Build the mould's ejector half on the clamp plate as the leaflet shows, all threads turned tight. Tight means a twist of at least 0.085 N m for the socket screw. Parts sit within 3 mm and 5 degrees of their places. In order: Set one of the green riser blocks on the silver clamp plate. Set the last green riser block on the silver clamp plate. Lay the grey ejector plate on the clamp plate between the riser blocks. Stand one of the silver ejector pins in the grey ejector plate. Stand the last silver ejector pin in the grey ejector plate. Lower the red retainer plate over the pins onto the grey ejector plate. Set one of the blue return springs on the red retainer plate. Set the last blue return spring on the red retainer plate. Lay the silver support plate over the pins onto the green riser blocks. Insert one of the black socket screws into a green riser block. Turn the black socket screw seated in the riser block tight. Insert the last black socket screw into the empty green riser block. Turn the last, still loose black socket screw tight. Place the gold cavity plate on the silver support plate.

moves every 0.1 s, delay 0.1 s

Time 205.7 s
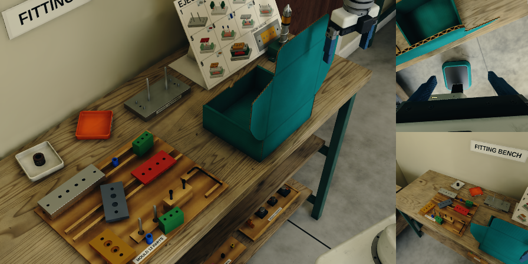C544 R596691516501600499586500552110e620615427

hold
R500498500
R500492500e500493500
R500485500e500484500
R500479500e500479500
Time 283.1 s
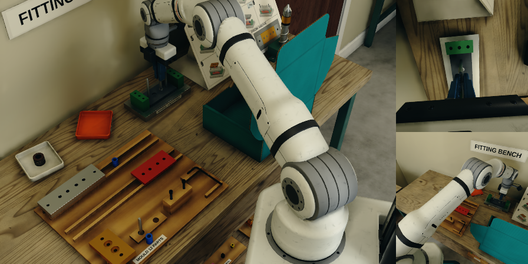C544 R474747561501600500574499433006e515648487

R500503499
R500503500
R500503500
hold
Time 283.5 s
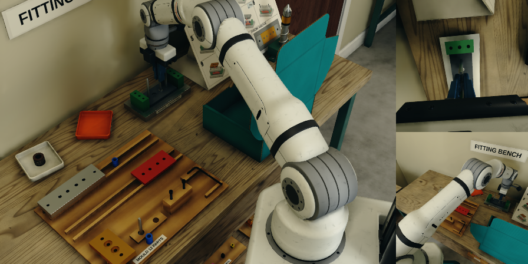C544 R473748560501600500574499433006e514649487

hold
R500500500500500500511
hold
hold
hold
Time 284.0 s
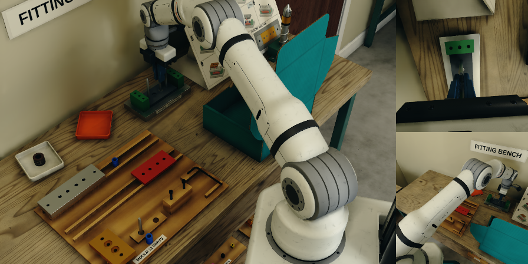C544 R473749560501600500574499433016e514649487

R500498500
R501489500
R501479498500500500505
R500468490
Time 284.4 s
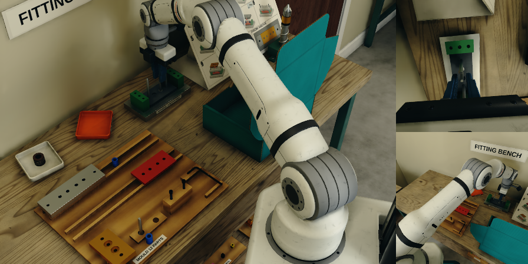C544 R473746561501600500574499433022e515646486

R499465479
R499474464
R498488451
R498496445
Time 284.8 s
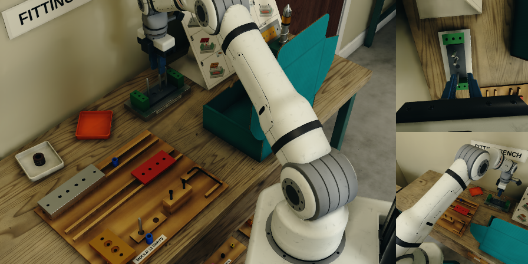C544 R473734549501600500574500433022e516629477

R498500445
R498502445
R498503445
R498503445
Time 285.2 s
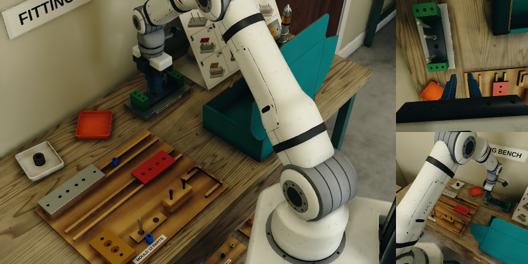C544 R472734524501600500574500433022e516615464

R499504445
R499505445
R498505445
R498504446
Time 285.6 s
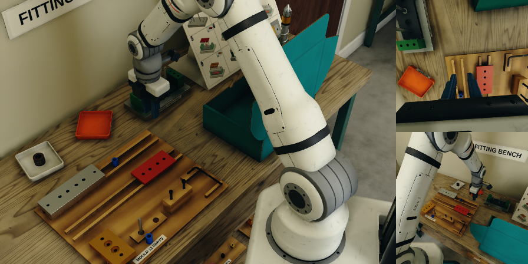C544 R472736500501600500574500433022e515607452

R498504446
R498505445
R498505445
R498505445
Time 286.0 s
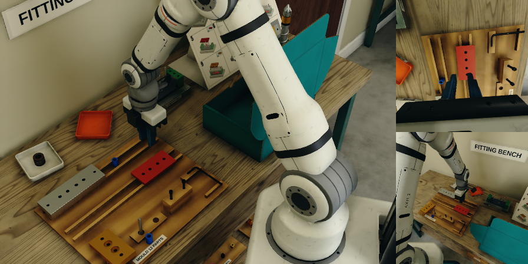C544 R471738476501600500574500433022e513602441

R498505445499500501500
R498504445
R498504445
R498505445
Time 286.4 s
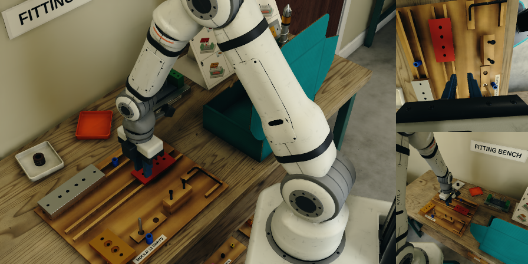C544 R471740452500600500574500433022e511599429

R498505447
R499504456
R499502468
R499501484
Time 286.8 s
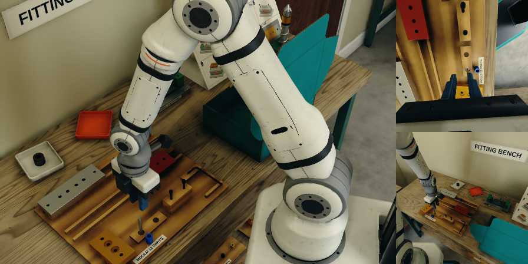C544 R471741431500600500574500433022e509598419

hold
R500500500
hold
R500501500
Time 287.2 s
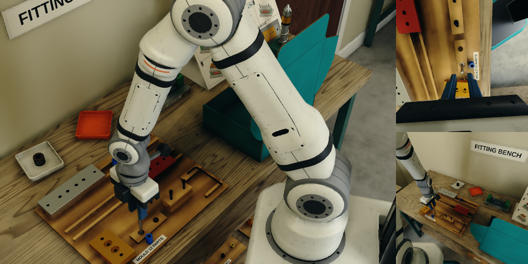C544 R470742429500600500574500433022e508598419

R500507500
R500514501
R500518501
R500517500
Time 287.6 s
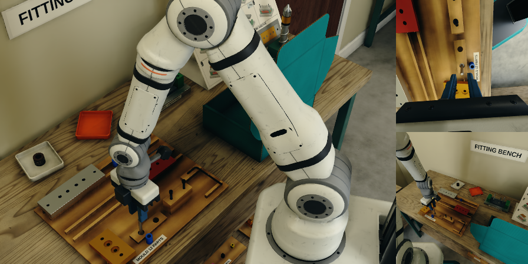C544 R470746429500600500574500433022e504601420

R500514500
R500510500
R500506500
hold
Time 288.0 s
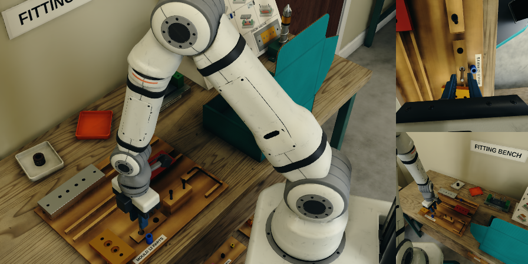C544 R470751429500600500574500433022e500604421

hold
R500499500500500500478
hold
hold
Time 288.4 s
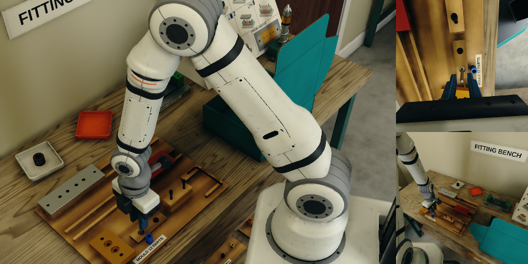C544 R470752429500600500574500433014e500604421

hold
hold
hold
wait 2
R500491500
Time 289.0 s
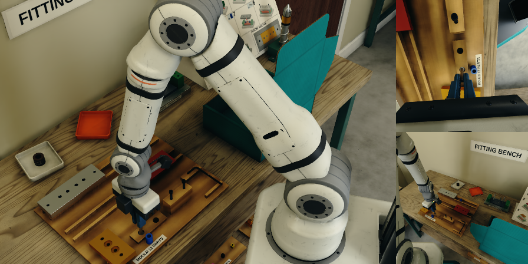C544 R470752429500600500574500433006e500604421

R500480500500501500500
R501467500500502500500
R501456501500503500500
R501450506500503500500
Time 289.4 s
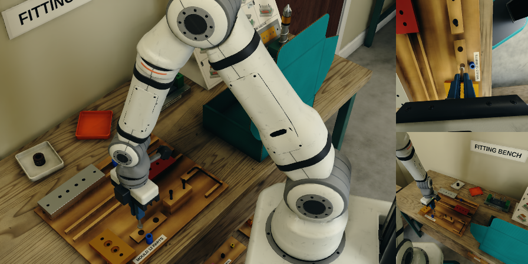C544 R470738429500600500572500431006e512596418

R501452514500504500500
R500466530500504500500
R499481545500504499500
R499492553500504499500
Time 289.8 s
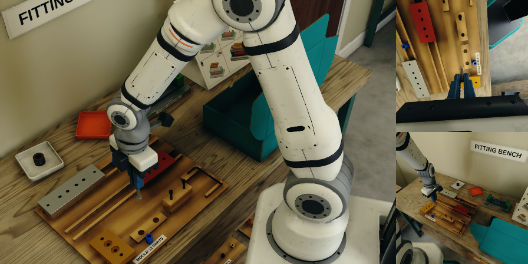C544 R470724438500600500569500427006e523591418

R500498554501504500500
R501500554501504500500
R500500555501504500500
R500500556500504500500
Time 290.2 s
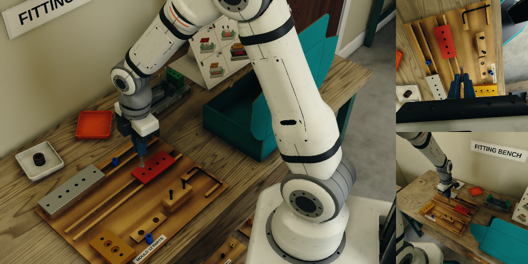C544 R470722465500600500563500423006e522594431

R500499555500504500500
R500499554501504500500
R500499554501504500500
R500499554501504500500
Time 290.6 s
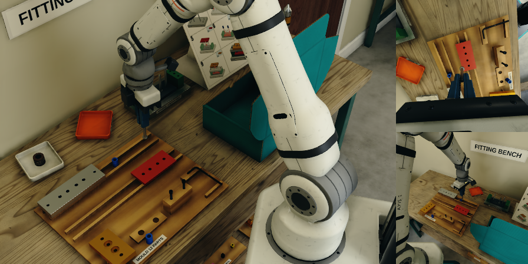C544 R470722489500600499558500419006e520599443

R500499555501503500500
R500499554501504500500
R500499554500504500500
R500499554500504500500
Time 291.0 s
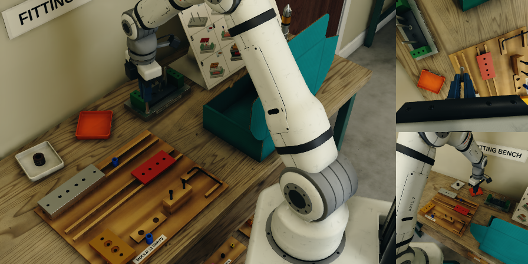C544 R469721513500600499554499416006e518607456

R500499554501504500500
R500498554501504500500
R500499554500504500500
R500501554500504500500
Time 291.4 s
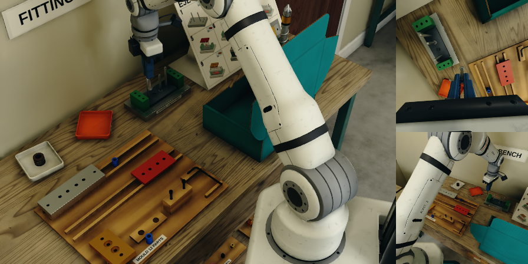C544 R469721537500600499548499412006e516619469

R500505551501503500500
R500520540501503500500
R500536527501503500500
R499545513
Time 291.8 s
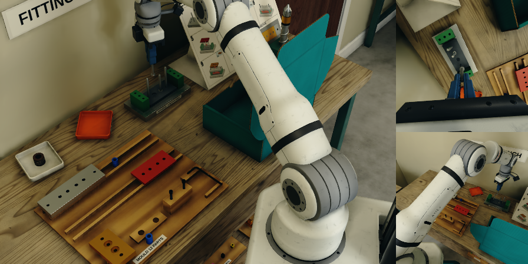C544 R469730554501600499544499410006e514636481

R499544504
R500533499
R500521499
R500510500
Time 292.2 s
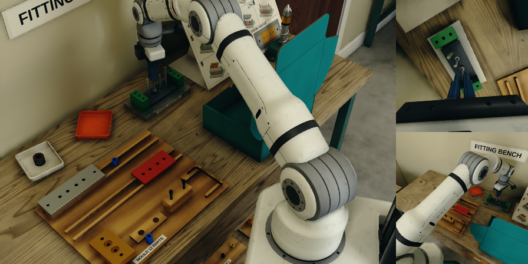C544 R469745555500600500544500410006e512644484

hold
hold
hold
R500500499
R499502500
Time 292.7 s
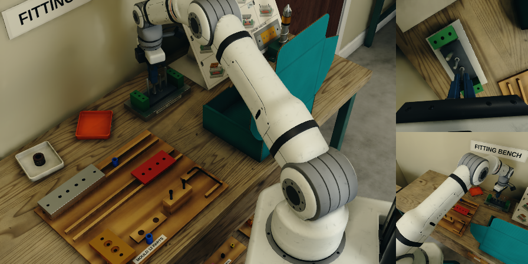C544 R469746555500600500544500410006e512645484

R499503500
R499504500
R500504500
R500505500
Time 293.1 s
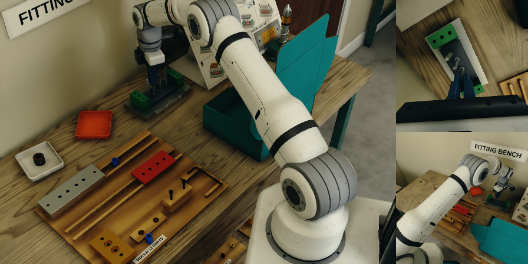C544 R469747555500600500544500410006e512646484

hold
R500500500
hold
hold
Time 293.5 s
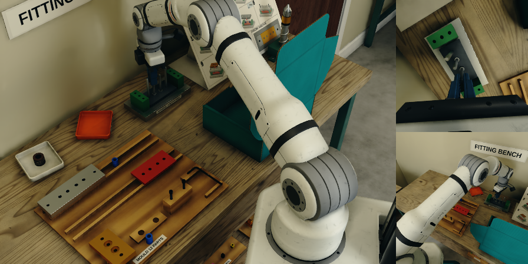C544 R469747555500600500544500410006e512646484

hold
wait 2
R500499500
R500498500
hold
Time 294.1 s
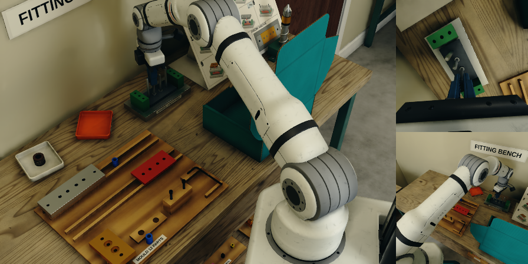C544 R469747555500600500544500410006e512646484

R501499501
hold
R500501501
R500503500
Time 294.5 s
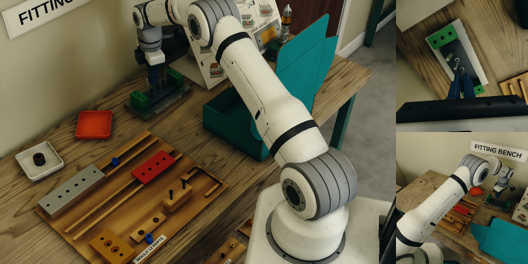C544 R469747556500600500544500410006e512646485

R500504500
R500500500
hold
hold
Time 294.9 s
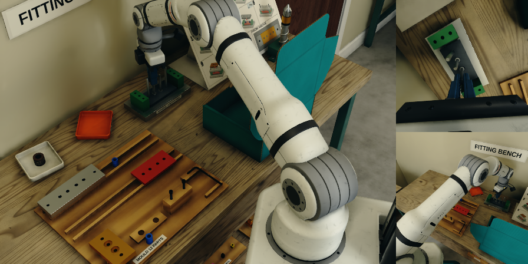C544 R469747556500600500544500410006e512646485

hold
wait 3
R500500499
hold
hold
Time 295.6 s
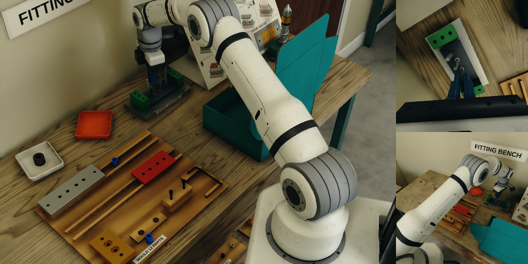C544 R469747555500600500544500410006e512646485

hold
R501500500
R501501500
R500501500
R500501500
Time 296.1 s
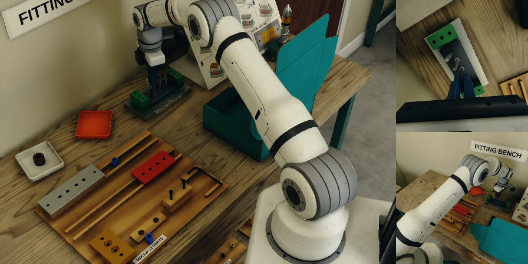C544 R469748555500600500544500410006e512646485

R500501500
R500502500
hold
hold
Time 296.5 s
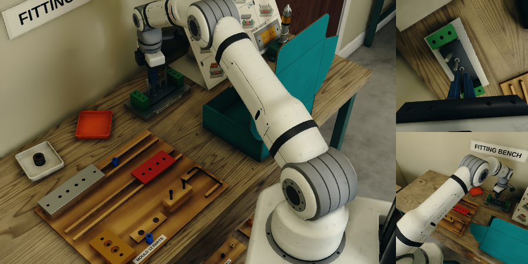C544 R469748555500600500544500410006e512647485

R500501499500500500511
hold
hold
hold
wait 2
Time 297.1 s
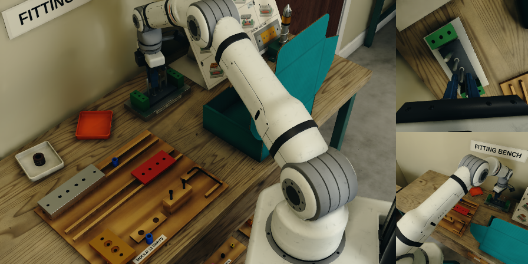C544 R469749555500600500544500410017e512647485

R500497500
R500488500
R501478498500500500540
R501468493500499500540
R502466483500497500540
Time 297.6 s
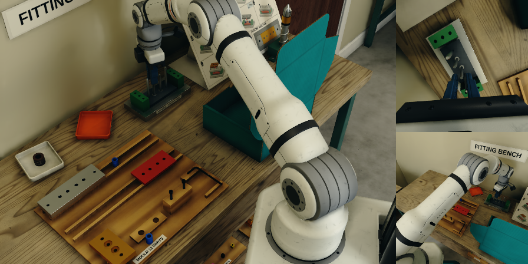C544 R469742555500600500544500410021e513641482

R502475467500494500540
R503488454500493500538
R503497449500493500500
R503501449500493500500
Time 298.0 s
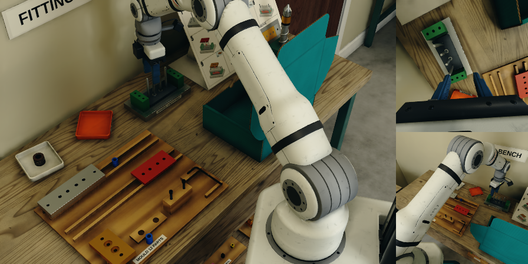C544 R470733539500600501552500414057e515623472

R503503449499493499500
R503505449499493500500
R504507450499494500500
R504509450500494500500
